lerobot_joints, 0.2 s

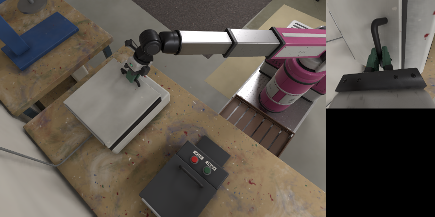R joints 33 108 222 204 6 -75 61, 808 -534 188, 52 -21 -83, -85 1 -53, 12. Camera 1055 -85 904, -29 -32 -90, -67 74 -5
{"j1.pos": 32.8, "j2.pos": 108.1, "j3.pos": 222.2, "j4.pos": 203.6, "j5.pos": 6.2, "j6.pos": -74.8, "j7.pos": 61.2, "grip.pos": 13}

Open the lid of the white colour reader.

{"j1.pos": 32.4, "j2.pos": 110.1, "j3.pos": 234.9, "j4.pos": 216.5, "j5.pos": 6.0, "j6.pos": -77.2, "j7.pos": 61.3, "grip.pos": 0}
